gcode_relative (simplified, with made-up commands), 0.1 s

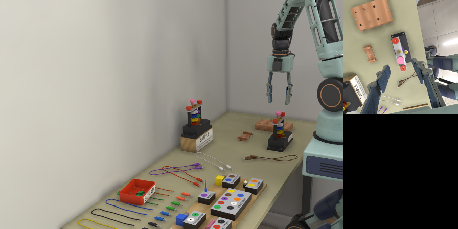R 312 -322 878, 0 -1 -100, -100 2 0, 60. Base. Camera -141 1310 1358, 49 -82 -31, -86 -50 -5

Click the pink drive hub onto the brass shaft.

G91 G1 X-0.4 Y0.3 Z12.4
